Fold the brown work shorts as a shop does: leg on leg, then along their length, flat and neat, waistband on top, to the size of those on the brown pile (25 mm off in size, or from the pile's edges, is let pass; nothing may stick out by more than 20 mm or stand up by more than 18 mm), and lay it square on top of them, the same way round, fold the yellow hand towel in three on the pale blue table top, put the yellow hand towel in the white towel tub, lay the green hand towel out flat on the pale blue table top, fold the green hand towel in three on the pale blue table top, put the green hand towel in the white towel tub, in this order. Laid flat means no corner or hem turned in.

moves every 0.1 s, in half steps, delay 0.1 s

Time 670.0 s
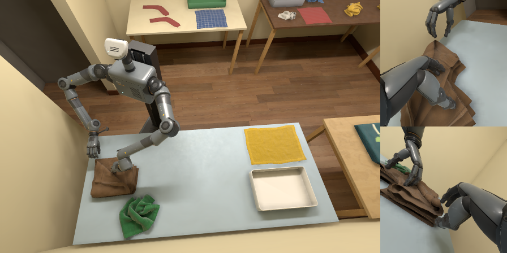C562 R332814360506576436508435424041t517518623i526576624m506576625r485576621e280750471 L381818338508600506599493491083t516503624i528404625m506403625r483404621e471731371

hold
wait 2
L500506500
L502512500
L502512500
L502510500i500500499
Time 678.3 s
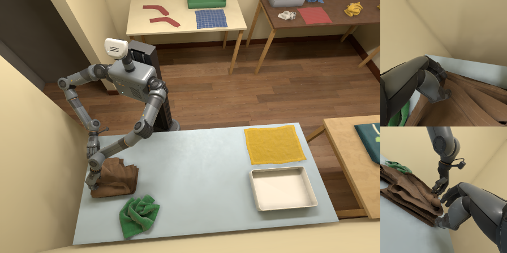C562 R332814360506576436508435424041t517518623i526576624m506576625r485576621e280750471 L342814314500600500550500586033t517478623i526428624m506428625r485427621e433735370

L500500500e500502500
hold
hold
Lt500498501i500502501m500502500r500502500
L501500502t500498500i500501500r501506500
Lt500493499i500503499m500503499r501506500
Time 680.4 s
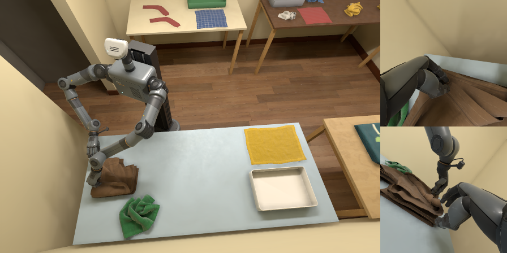C562 R332814360506576436508435424041t517518623i526576624m506576625r485576621e280750471 L342814315500600500550500586002t517464624i524444625m506446625r487448621e434735370

Lt500495500i499506499m500506499
Lt500494499i499506498
Lt500493499
Lt500495499i500504499
Lt501491497i499507498m500502499
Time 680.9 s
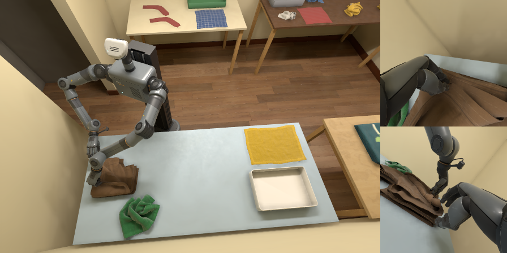C562 R332814360506576436508435424041t517518623i526576624m506576625r485576621e280750471 L342814315500600500550500586000t516461625i524447626m506452625r487453621e434735370

Lt501488496i499510497m500503499
L502498500t502488496
L503490503498502501500
L506480508495506503500
L509472512493508504500
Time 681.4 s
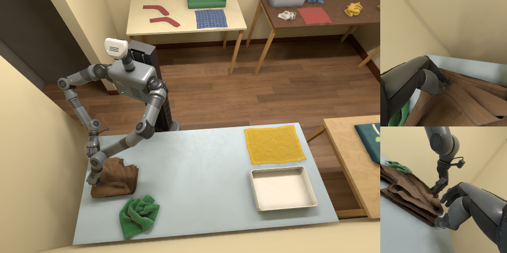C562 R332814360506576436508435424041t517518623i526576624m506576625r485576621e280750471 L343812316499600498552502585000t516460624i524448625m506453625r487453621e437734369

L511466515493508504500
L509470512495508505500m500503498
L508476510495508503500
hold
L501496502
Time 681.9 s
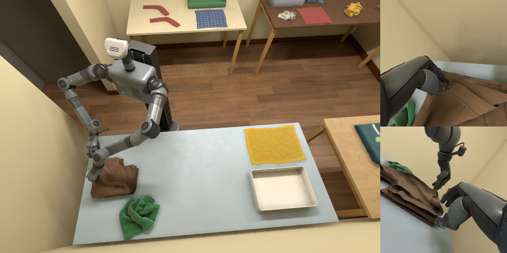C562 R332814360506576436508435424041t517518623i526576624m506576625r485576621e280750471 L345805318495600493557509581000t516460624i524448625m506452625r487453621e444730368

hold
hold
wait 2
L502496500500500502500e502490499
L503488503498502501500e509488498
L506476508495504503500e521490499
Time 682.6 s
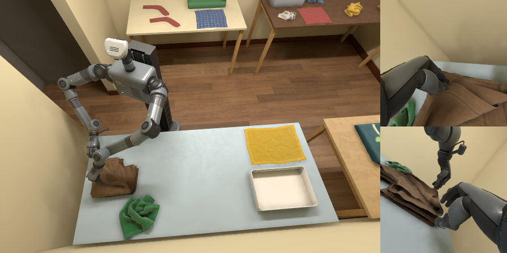C562 R332814360506576436508435424041t517518623i526576624m506576625r485576621e280750471 L346804318494600492558510581000t516460624i524448625m506452625r487453621e445729368

L509468512492506506500e529486499
L515464516490506508500e541484499
L516462518490506508500e545492500
L516468520490508508500e543496502
L516472520490508508500
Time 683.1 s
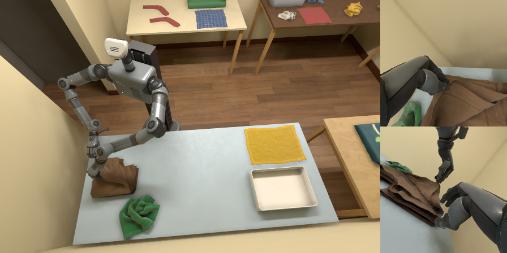C562 R332814360506576436508435424041t517518623i526576624m506576625r485576621e280750471 L349795322487598484561521576000t516460624i524448625m506452625r487453621e456726368

L517478524489506510500
L519478525489504510500
L521482525489504510500
L519484525489506510500
L517490524490506508500
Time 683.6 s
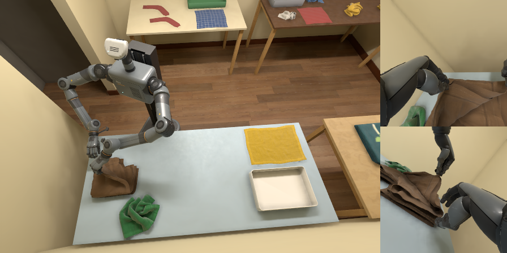C562 R332814360506576436508435424041t517518623i526576624m506576625r485576621e280750471 L354789329477594475563534570000t516460624i524448625m506452625r487453621e467728370

L513494522492504508500
L510498517494502507500
L508500510495502503500
hold
hold
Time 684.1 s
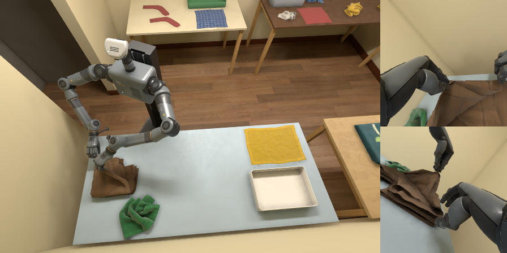C562 R332814360506576436508435424041t517518623i526576624m506576625r485576621e280750471 L356788332472591470562541566000t516460624i524448625m506452625r487453621e472731371

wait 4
L503500503
L506502508500500502500
L511504515497502503500
L516506520495502505500e519506506
L520510527493502504500
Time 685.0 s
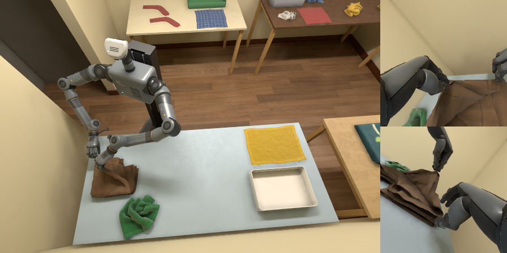C562 R332814360506576436508435424041t517518623i526576624m506576625r485576621e280750471 L357788335470590469562543565000t516460624i524448625m506452625r487453621e475732372

L525516533492502506500
L527520535492502508500
L525522535492504508500
L525524533492504508500
L524526530492502506500
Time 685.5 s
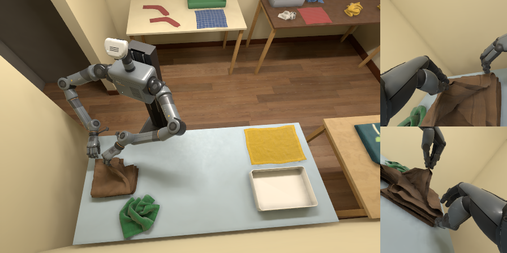C562 R332814360506576436508435424041t517518623i526576624m506576625r485576621e280750471 L364793343463585463560552560000t516460624i524448625m506452625r487453621e484739376

L522530530494502507500e519526515
L520534529494500507500e516522512
L520538527495500505500
L519540525495500505500
L517542523494500507500
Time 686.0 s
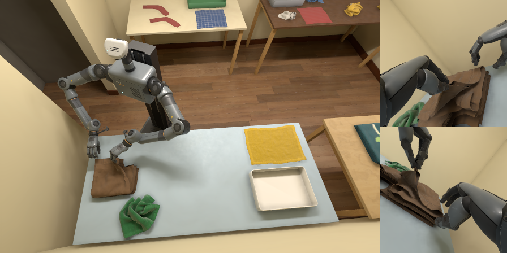C562 R332814360506576436508435424041t517518623i526576624m506576625r485576621e280750471 L370801351458581458557559557000t516460624i524448625m506452625r487453621e488747380

L515542522495500505500
L512540517497502503500
L511538515
L510534511498500501500
L506526510e496512501
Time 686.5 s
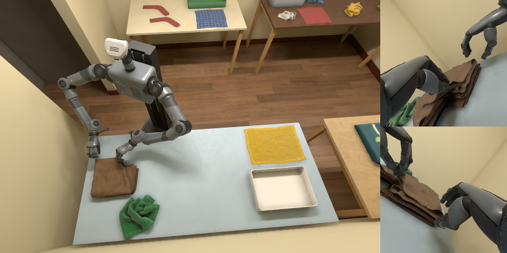C562 R332814360506576436508435424041t517518623i526576624m506576625r485576621e280750471 L373812355454577456555563554000t516460624i524448625m506452625r487453621e490754383

L503518505
L501510502
hold
hold
L500500500
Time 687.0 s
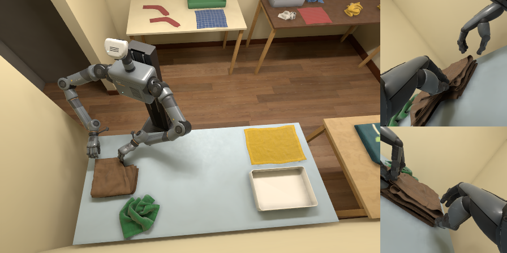C562 R332814360506576436508435424041t517518623i526576624m506576625r485576621e280750471 L374816356454577455555564554000t516460624i524448625m506452625r487453621e489755383

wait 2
L499498498t502492497i500505498m500500499r500498500
L497498497t501496499i500502499m500497500r500496500
L497496495t501505500i501492501m500494499r499494499
L495494495t501501500i500499499m500495500r500495500
L497492495t501507500i501494499m500492501r499492500
L499492498t500501500i500499499m500496501r500496501
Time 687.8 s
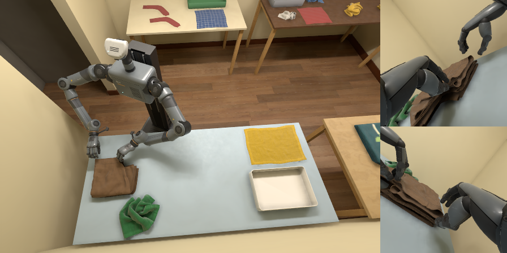C562 R332814360506576436508435424041t517518623i526576624m506576625r485576621e280750471 L373815355454577455555564554000t517462624i524445625m506446624r487446621e489755383

L503492503t500506500i501494500m500493500r499492500
L506494508t500502500i500498500m500497500r500497500
L512494511t500507500i501493500m500493500r499493500
L517492514t500502500i500498500m500498500r500498500
L524490514t500506500i501494500m500494500r499494500
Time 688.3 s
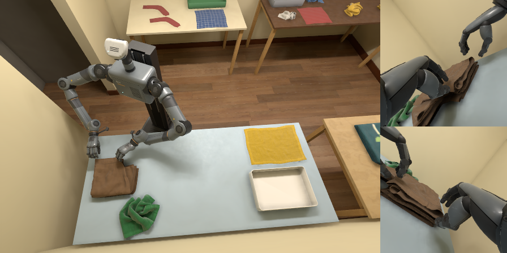C562 R332814360506576436508435424041t517518623i526576624m506576625r485576621e280750471 L375813357454577455555564554015t517469624i525438625m506438625r486437621e491753384

L526486512t500502500i500498500m500498500r500498500
L528484511t500507500i501493500m500493500r499494500
L526484510t500502500i500499500m500498500r500499500
L519488506t500506500i501494500m500494500r499494500
L511492505t500508500i501492500m500492500r499492500
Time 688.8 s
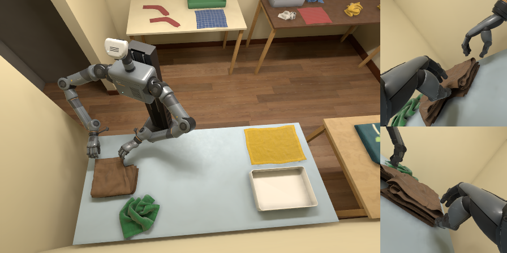C562 R332814360506576436508435424041t517518623i526576624m506576625r485576621e280750471 L382809360454577455555564554026t517474624i525432625m506432625r486432621e497749387

L506498501m500493500
L502500500e499494498
Li500499500
hold
hold
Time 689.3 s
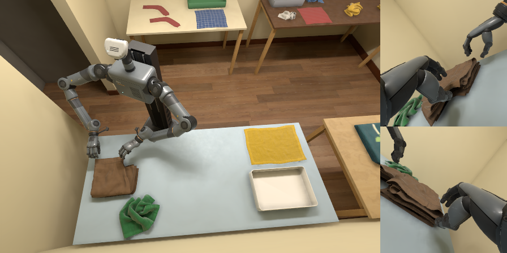C562 R332814360506576436508435424041t517518623i526576624m506576625r485576621e280750471 L383808360454577455555564554041t517482624i526424625m506424625r485424621e498747387

hold
L499498498
L499498496t500501500m500499500r500499500
L498498489501504496500
L495496485501506494500t500502500i500499500m500499500r500499500
L495496478503506495500t500501500m500499500r500499500
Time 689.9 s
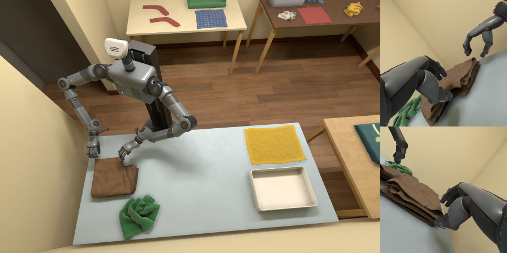C562 R332814360506576436508435424041t517518623i526576624m506576625r485576621e280750471 L382808358455578457558562553043t517483624i526424625m506423625r485423621e498746386

L494494474504506493500t500502500i500498500m500498500r500498500
L493492470504510491500i500498500
L492492465507512489500t500502500i500498500m500498500r500498500
L491492461508512485500t500502500i500498500m500498500r500498500
L489492458508514485500t500502500i500498500r500498500e485470484
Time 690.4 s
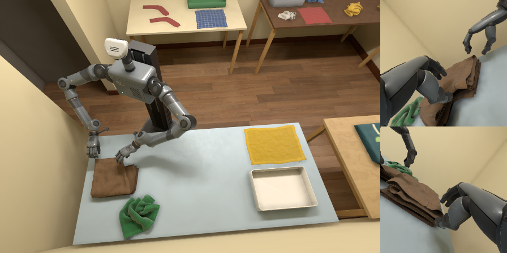C562 R332814360506576436508435424041t517518623i526576624m506576625r485576621e280750471 L380807350459584465568553550048t516485624i526421625m506421625r485421621e496740384

L489492458508516485500t500503500i500497500m500497500r500497500e480464481
L489492458508516483500m500498500r500498500e481470483
L489492460508516483500t500503500i500497500m500497500r500497500e477470482
L490492463508516483500
L490492465508514483500t500503500i500497500m500497500r500497500
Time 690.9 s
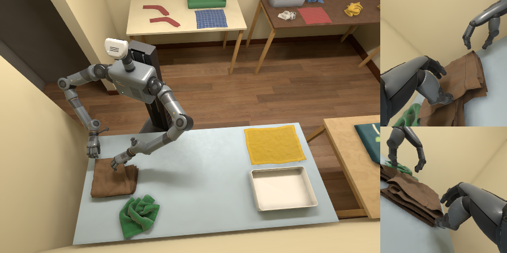C562 R332814360506576436508435424041t517518623i526576624m506576625r485576621e280750471 L377805339469592477582538542055t516489624i527417625m506417625r484417621e490731379

L489494467508514485500
L491494469508516485500t501504500i500497500m500497500r500497500
L492496472508516483500
L492496473508516483500t500504500i500496500m500497500r500497500
L492496473508516483500m500497500r500497500
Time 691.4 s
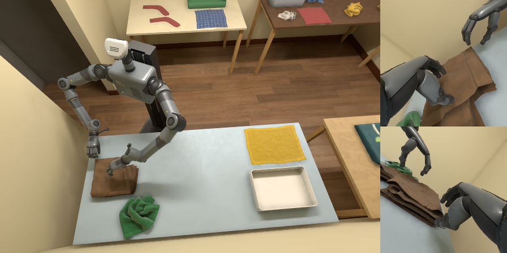C562 R332814360506576436508435424041t517518623i526576624m506576625r485576621e280750471 L375804331480597488593522531064t517494624i527413625m506413625r484413621e479721374

L491496475508516483500t500503500i500497500m500496500r500496500
L492496480508514483500t500503500i500497500
L494498482508514483500t500503500i500497500m500497500r500497500
L493498484508516483500t500503500i500497500m500497500r500497500
L493498486508516483500t500503500i500497500m500497500r500497500
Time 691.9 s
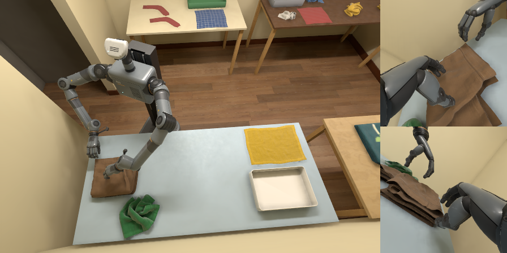C562 R332814360506576436508435424041t517518623i526576624m506576625r485576621e280750471 L374804326495600498598505517073t517498624i528409625m506408625r483408621e465716371

L494498488508516485500t500503500i500497500m500497500r500497500
L496498491508516483500t500503500i500497500m500497500
L496498493508516483500t500503500i500497500m500497500r500497500
L497500495506514485500
L496506499505512487500
